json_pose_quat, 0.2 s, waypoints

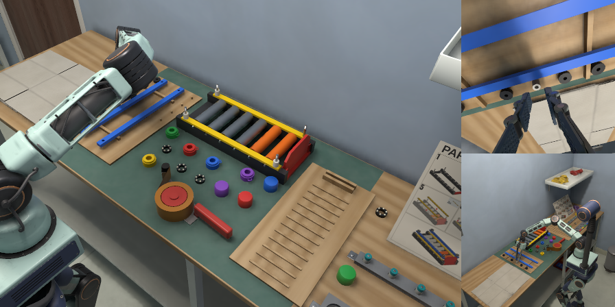R 581 345 75, 1 41 -91, -100 3 0, 29. Base. Camera -100 -663 924, 57 42 -70, 61 -79 2
{"arm": {"position": [0.581, 0.345, 0.075], "rotation": [0.151, -0.682, 0.700, 0.149], "gripper": 0.029}, "base": [0.000, 0.000, 0.000]}

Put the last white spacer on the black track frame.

{"arm": {"position": [0.581, 0.343, 0.059], "rotation": [0.154, -0.682, 0.700, 0.149]}}
